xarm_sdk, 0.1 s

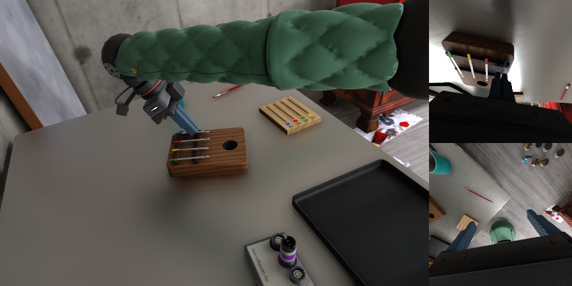R 896 -165 1145, 0 0 -100, 0 -100 0, 110. L 974 228 911, -49 -9 -87, 18 -98 0, 3. Camera 744 758 1314, 25 -74 -62, -97 -24 -11
right.set_servo_cartesian([896.2, -165.0, 1145.0, 179.9, 0.1, 0.0])
right.set_gripper_position(850)
left.set_servo_cartesian([974.1, 228.5, 911.3, 180.0, 30.0, 10.6])
left.set_gripper_position(22)

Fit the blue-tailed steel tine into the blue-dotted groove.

right.set_servo_cartesian([896.2, -164.9, 1145.0, 179.9, 0.1, 0.0])
left.set_servo_cartesian([973.1, 227.6, 923.6, 179.8, 29.6, 8.0])
left.set_gripper_position(0)
